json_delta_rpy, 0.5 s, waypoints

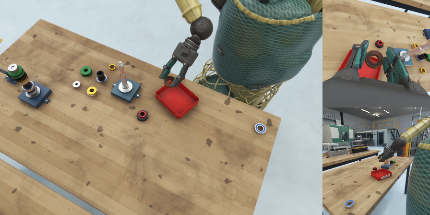R 535 124 166, 69 32 -64, 43 -90 1, 48. Camera 805 639 966, -20 -44 -87, -92 39 1

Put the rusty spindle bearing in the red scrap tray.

{"arm": {"position": {"x": -25.9, "y": 18.5, "z": -77.0}, "rotation": {"roll": 0.1, "pitch": 0.4, "yaw": -8.4}, "grip": 0.35}}
